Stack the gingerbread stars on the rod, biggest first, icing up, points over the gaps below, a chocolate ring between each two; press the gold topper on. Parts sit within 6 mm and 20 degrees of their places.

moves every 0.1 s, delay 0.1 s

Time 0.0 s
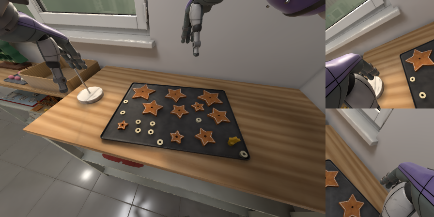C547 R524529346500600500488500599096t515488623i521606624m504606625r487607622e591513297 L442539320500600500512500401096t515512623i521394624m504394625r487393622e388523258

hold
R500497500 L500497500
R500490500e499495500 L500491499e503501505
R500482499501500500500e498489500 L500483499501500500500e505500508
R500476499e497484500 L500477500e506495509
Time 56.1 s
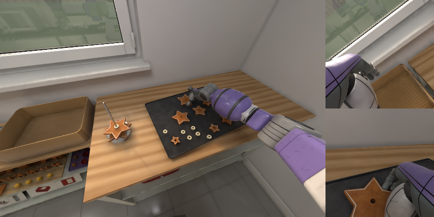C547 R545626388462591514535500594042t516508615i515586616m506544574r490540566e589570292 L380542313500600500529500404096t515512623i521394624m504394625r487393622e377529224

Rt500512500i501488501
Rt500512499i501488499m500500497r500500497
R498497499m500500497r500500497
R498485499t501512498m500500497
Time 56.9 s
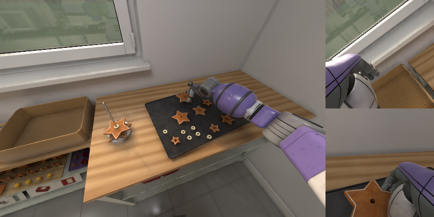C547 R540615386461591511527500596039t516511617i515586620m507544568r490540560e592566292 L380542313500600500529500404096t515512623i521394624m504394625r487393622e377529224

R463476485499481500500
R463475485499481500500m500500497r500501498
R464476485500481501500
R463475485500481501500
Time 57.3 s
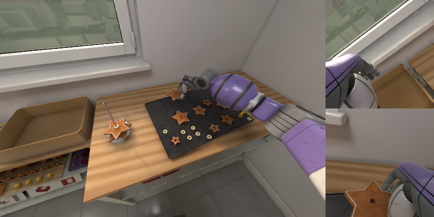C547 R525604379460592500500500600039t516511617i515586620m507544565r490541557e591562295 L380542313500600500529500404096t515512623i521394624m504394625r487393622e377529224

R463476485500481500500m500501499r500501499
R463475485500481500500e486488513
R464476485499481500500e484488514
R464476485499481500500e481490514
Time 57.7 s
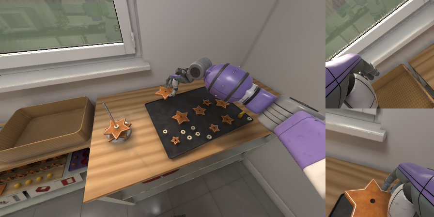C547 R508593372461592489471500596039t516511617i515586620m507545563r490543556e586558300 L380542313500600500529500404096t515512623i521394624m504394625r487393622e377529224

R463477485500482500500e478491513
R464475486500482501500e476490513
R463476485500481501500e473489513
R463477485500481500500
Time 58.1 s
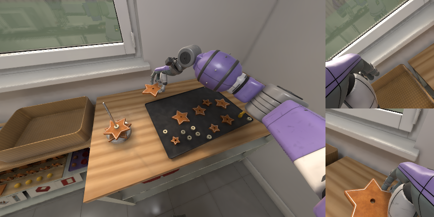C547 R492582364466591478445500583039t516511617i515586620m507545563r490543556e577554306 L380542313500600500529500404096t515512623i521394624m504394625r487393622e377529224

R462475484500481500500
R463477484499482500500
R463481483500482500500
R463486481500481500500
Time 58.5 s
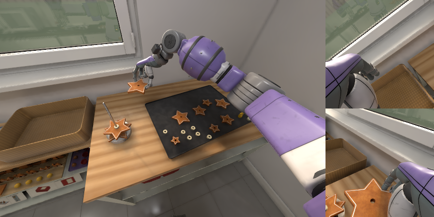C547 R476572357474591469423500564039t516511617i515586620m507545563r490543556e562548311 L380542313500600500529500404096t515512623i521394624m504394625r487393622e377529224

R465491480500482500500
R468496480500485500500
R480500486500491500500t499509499
R492500494500496501500
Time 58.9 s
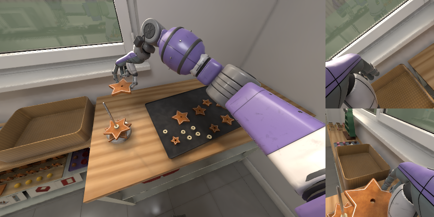C547 R461568348483591463409500542039t516511617i515586620m507545563r490543556e547544312 L380542313500600500529500404096t515512623i521394624m504394625r487393622e377529224

hold
hold
R491500487
R481500473499501500500
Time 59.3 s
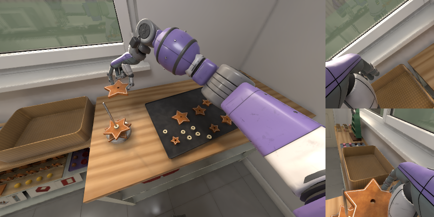C547 R459567347484591463408500539040t515511617i515586620m507545563r490543556e545545312 L380542313500600500529500404096t515512623i521394624m504394625r487393622e377529224

R477500468e498503499
R478500469499501500500
R484501478
R491504488
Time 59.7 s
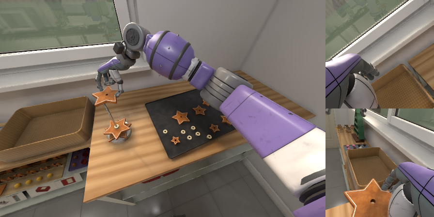C547 R450568334483591462408500540040t515511617i515586620m507545563r490543556e544546312 L380542313500600500529500404096t515512623i521394624m504394625r487393622e377529224

R497505495
R499507498
R500509500
R500511501
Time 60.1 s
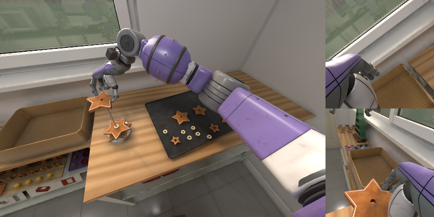C547 R448570331483591461408500540040t515511617i515586620m507545563r490543556e543548311 L380542313500600500529500404096t515512623i521394624m504394625r487393622e377529224

R501519501
R501528501
R500537500
R500542500
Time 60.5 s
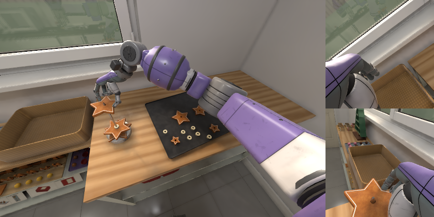C547 R448578331483591461408500540040t515511617i515586620m507545563r490543556e544553310 L380542313500600500529500404096t515512623i521394624m504394625r487393622e377529224

R500543500e502519494
R500542500
R501542500
R500539500
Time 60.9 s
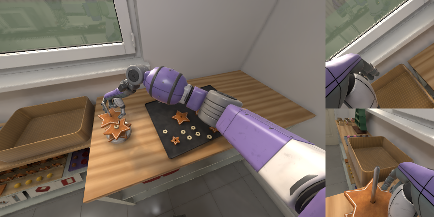C547 R448597331483591461408500540040t515511617i515586620m507545563r490543556e544562307 L380542313500600500529500404096t515512623i521394624m504394625r487393622e377529224

R500530500
R500519500t500507498i501490499
R500508500t500503500i500497500
Rt500499501i500500501
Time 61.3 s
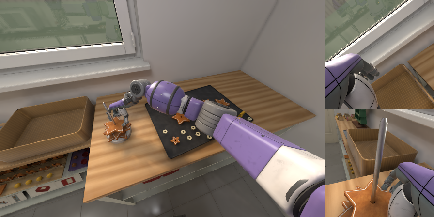C547 R448610331483591461408500540040t515511617i515586620m507545563r490543556e543568304 L380542313500600500529500404096t515512623i521394624m504394625r487393622e377529224

Rt500499503i500501503
Rt500498504i500501504
Rt500498505i500502505
Rt499498504i500503503
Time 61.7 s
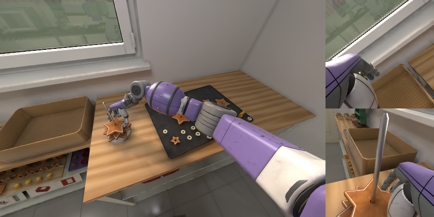C547 R448610331483591461408500540043t515509620i515589622m507545563r490543556e543568304 L380542313500600500529500404096t515512623i521394624m504394625r487393622e377529224

Rt501497503i500501502m500499503r500499502
R501498501t501496501m500499507r500499505
R503487507m500498507r500499505
R508477516500501500500t500497500m500499507r500499505
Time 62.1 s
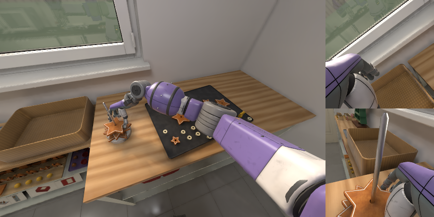C547 R448610331483591461408500540047t515505624i515591626m507544565r490542557e543568304 L380542313500600500529500404096t515512623i521394624m504394625r487393622e377529224

R519481528500503500500m500500505r500499505
R530490535500505500500t499500499m500501504r500499505
R542499525500511500500t500506494i500494492e536499502
R549504509500516500500t500512486i500491486e556506495
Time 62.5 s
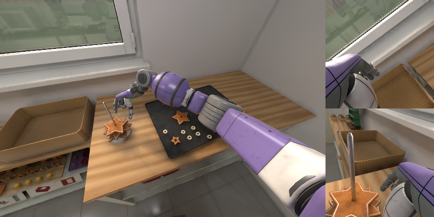C547 R456603342482591462410500544049t515503624i515591626m507543573r490541564e546563307 L380542313500600500529500404096t515512623i521394624m504394625r487393622e377529224

R551508497500518500500t501511484i501490483e561510488
R549509492500519500500t501509487i502491488e560509483
R549510490500519500500t501509494i502490495
R548509490500519500500t500502499i500499501
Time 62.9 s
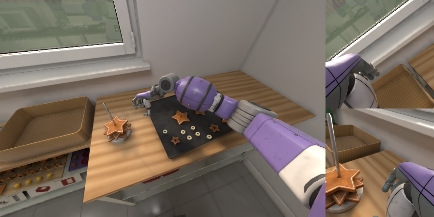C547 R477606343472591469425500566030t516516609i516578609m506544574r490540566e572567302 L380542313500600500529500404096t515512623i521394624m504394625r487393622e377529224

R547509490500518500500t500502500i500498500
R547509490499518500500t500502499i500497499
R548509490499519500500
R547509490500519499500t500501499i500499499
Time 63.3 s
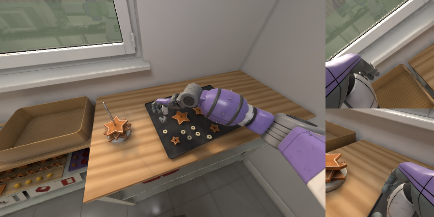C547 R498610339464591479447499585023t516520607i517573608m506544574r490540566e593568290 L380542313500600500529500404096t515512623i521394624m504394625r487393622e377529224

R548510490500519499500t500502500i500496499m500500499r500500499
R548509491499519500500t500501500i500499500m500500501r500500501
R546509491499519500500i500498500m500499500r500499500
R547510490500519500500i500501500m500500501r500500501e527484470
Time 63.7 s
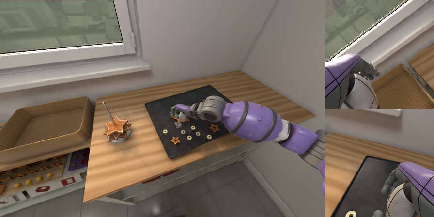C547 R519613335460591490474500597019t516523606i517569607m507544574r490540565e608567276 L380542313500600500529500404096t515512623i521394624m504394625r487393622e377529224

R548510490500519499500i500501500
R547509491500518499500
R541508492500516500500
R532506493500513500500
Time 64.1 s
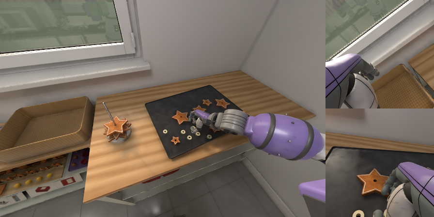C547 R540617331459591501503500600019t516523606i517570607m506544575r490540566e619559262 L380542313500600500529500404096t515512623i521394624m504394625r487393622e377529224

R519504496500508500500
hold
hold
hold
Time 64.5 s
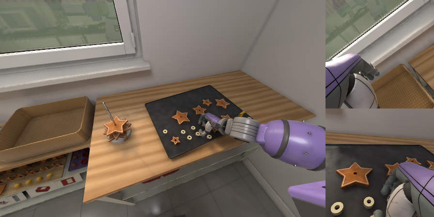C547 R549619330459591507515499599019t516523606i517570607m506544575r490540566e622555258 L380542313500600500529500404096t515512623i521394624m504394625r487393622e377529224

R492505506
R485511510
R486514509
R491514506
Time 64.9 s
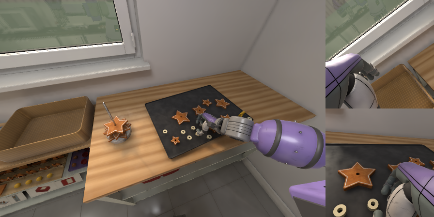C547 R546621332459591506515500599019t516523606i517570607m506544575r490540566e620559260 L380542313500600500529500404096t515512623i521394624m504394625r487393622e377529224

R495514502
R498512500t501502500i500498500
R499508500t501504500i500495500
R500504500
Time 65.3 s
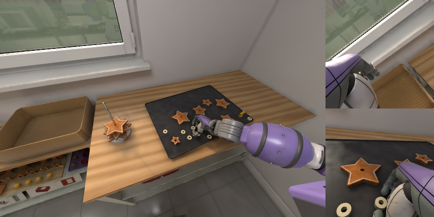C547 R543627333460591506515500599018t516523606i517570607m506544575r490540566e617565261 L380542313500600500529500404096t515512623i521394624m504394625r487393622e377529224

R501502500t500504501i500495501
R501501500499501500500i501495501
hold
R500502500t500503500i501495500
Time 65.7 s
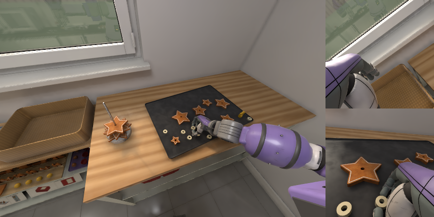C547 R543628334459591506515500599012t518527606i518564608m507544575r490540566e617565261 L380542313500600500529500404096t515512623i521394624m504394625r487393622e377529224

R500500500t500503500i500495500
R500490500t500500499i500498499
R496478500500498500500t500502498i500497497m500500498r500500498
R484469500501494500500t500503498i501496497m500500497r500500497
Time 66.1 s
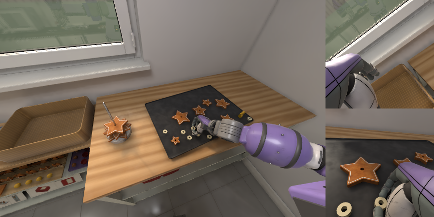C547 R543626333460591506516500599009t517528607i518561609m507544575r490540566e617565261 L380542313500600500529500404096t515512623i521394624m504394625r487393622e377529224

R471467500500490500500t500502500i500498499m500500497
R460467501500486500500m500500497r500500497e488501524
R455470501500484500500t500500499m500500497r500500497
R453471501500483500500m500500497
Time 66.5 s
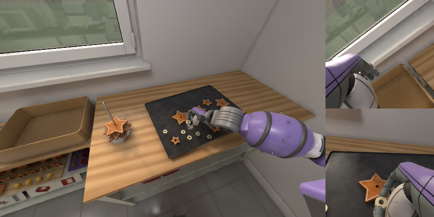C547 R532612333459591501502500600008t518529607i518561608m507544571r490540563e615563268 L380542313500600500529500404096t515512623i521394624m504394625r487393622e377529224

R454472500500483500500m500500497r500501498
R453471500500483500500m500500497r500501498
R453471501500483500500t500502500i501496499
R452471501500483500500m500500499
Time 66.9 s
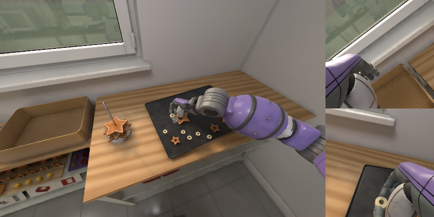C547 R511600333461591490476500597009t518529606i518561608m507544567r490541560e604566281 L380542313500600500529500404096t515512623i521394624m504394625r487393622e377529224

R453471500500484500500e464492534
R453471500500484500500
R453471501500483500500
R453471501500483501500
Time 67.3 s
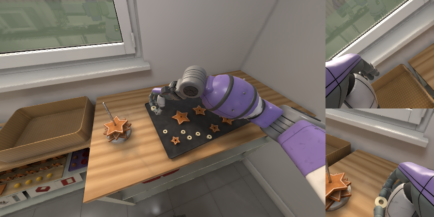C547 R490587333465592481452500588008t518529607i518561609m507544566r490541559e588564297 L380542313500600500529500404096t515512623i521394624m504394625r487393622e377529224

R451472500500483501500
R450476498500483500500
R450481497500484500500
R452488496500485501500
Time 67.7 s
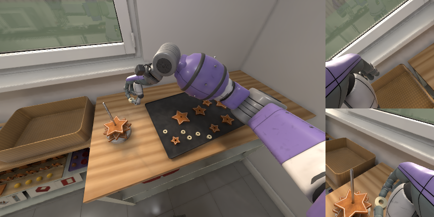C547 R469575332471592472430500572008t518529607i518561609m507544566r490541559e567558307 L380542313500600500529500404096t515512623i521394624m504394625r487393622e377529224

R459494496500487501500i500496498
R476497497500492501500t500502498i501495497
Rt500501499m500500499r500501499
R500500500i501496498
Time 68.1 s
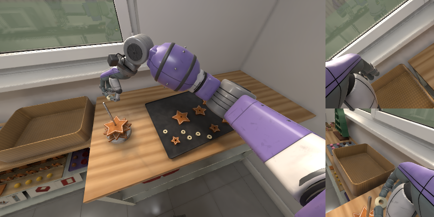C547 R452571330477591466418501557008t518529607i518561608m507544566r490541559e550554310 L380542313500600500529500404096t515512623i521394624m504394625r487393622e377529224

Rt499501499
R498501500m500500501
R490501496r500499501
R482501492e487495500
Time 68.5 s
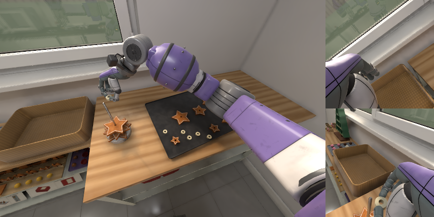C547 R451571330476591466418500557008t518529606i518561608m507544566r490542558e549554310 L380542313500600500529500404096t515512623i521394624m504394625r487393622e377529224

R485503493
R493505496
R498508499
R500509500
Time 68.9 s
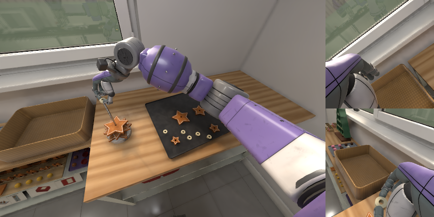C547 R446573328477591466418500557008t517529606i518561608m507544567r490541559e545554310 L380542313500600500529500404096t515512623i521394624m504394625r487393622e377529224

R500515500
R500522500
R500532500
R501540500
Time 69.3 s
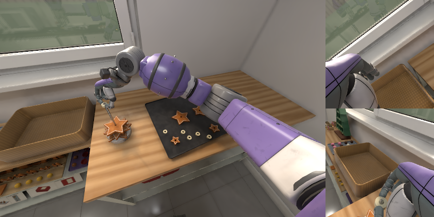C547 R445580328477591466418500557008t517529606i518561608m507544567r490541559e546557309 L380542313500600500529500404096t515512623i521394624m504394625r487393622e377529224

R501543500
R500542500
R500542500
R500539500e500515493
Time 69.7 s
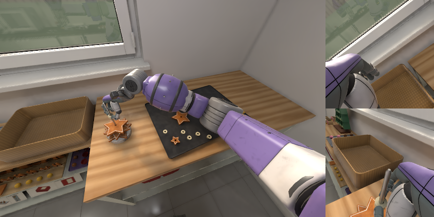C547 R446598328477591466418500557008t517529606i518561608m507544567r490541559e546567305 L380542313500600500529500404096t515512623i521394624m504394625r487393622e377529224

R500529500
R500518500i500497499
R500508500t500501500i500499500
Rt500499500i500501500
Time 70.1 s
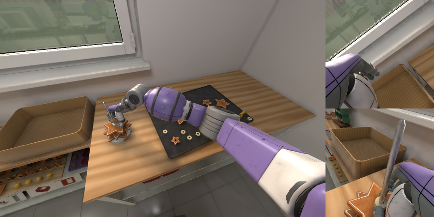C547 R445610328476591466418500557008t517529606i518561608m507544567r490541559e546571302 L380542313500600500529500404096t515512623i521394624m504394625r487393622e377529224

R500499500t500498500i500501500
Rt500497500i500502499
Rt500497500i500502499
Rt499495500i499507500m500500501r500500501
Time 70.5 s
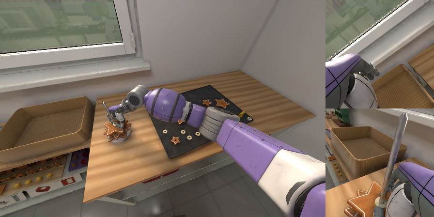C547 R445611328476591466418500557011t517527606i518563609m507544567r490541559e546572302 L380542313500600500529500404096t515512623i521394624m504394625r487393622e377529224

Rt499497500i499507500m500500504r500499504
Ri499505500m500500506r500499505
Rr500499505
R502492504m500500504
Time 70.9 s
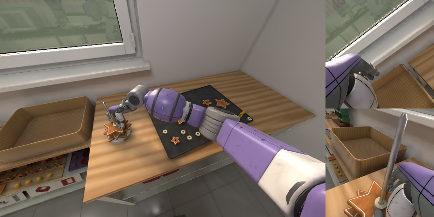C547 R446611328476591466418500557018t517523606i517570608m507544570r490540563e546572302 L380542313500600500529500404096t515512623i521394624m504394625r487393622e377529224

R506481509
R515479518500501500500r500500501
R527486529500502499500
R536494530500505500500t499495500i499506500
